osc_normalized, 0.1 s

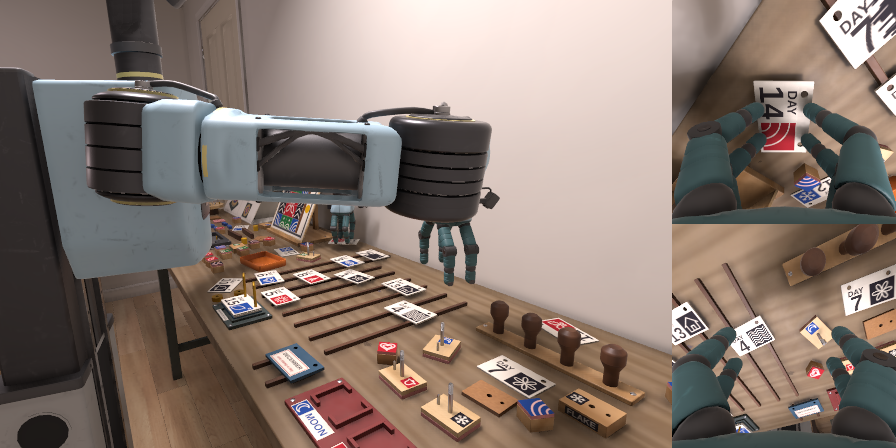R 514 -87 126, 0 0 -100, -18 -98 0, 94, tips 19 -55 131, 19 55 131, -19 56 131, -19 -55 131. L 533 500 38, 0 0 -100, -57 -82 0, 38, tips 19 27 131, 19 -27 131, -19 -27 131, -19 27 131. Base. Camera 123 -657 357, 31 93 -22, 95 -32 -4

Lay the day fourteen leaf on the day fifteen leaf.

[-0.003, -0.001, 0.002, 0.000, 0.000, 0.000, -0.68, 0.000, 0.000, 0.000, 0.000, 0.000, 0.000, 0.000, 0.000, 0.000, 0.000, 0.000, 0.000, -0.041, -0.070, 0.093, 0.001, -0.002, 0.074, 0.59, 0.000, 0.000, 0.000, 0.000, 0.000, 0.000, 0.000, 0.000, 0.000, 0.000, 0.000, 0.000, 0.000, 0.000, 0.000]
